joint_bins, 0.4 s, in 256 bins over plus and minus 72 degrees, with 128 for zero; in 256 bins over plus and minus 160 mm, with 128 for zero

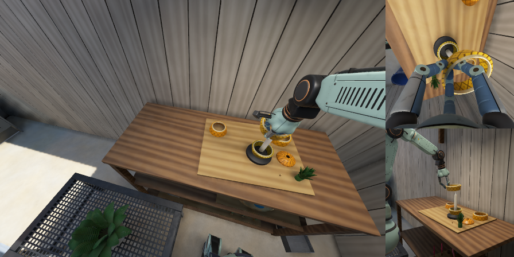R joints -9 2 110 -3 44 35, 467 68 263, 31 3 -95, 87 -41 27, 8, tips 0 -13 148, 9 7 147, -11 5 147. Torso joints 285. Base. Camera 44 238 672, 61 24 -76, 37 -93 0

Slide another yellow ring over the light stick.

132 139 137 126 107 130 0 128 128 128 128 128 128 128 128 128 128 128 128 128
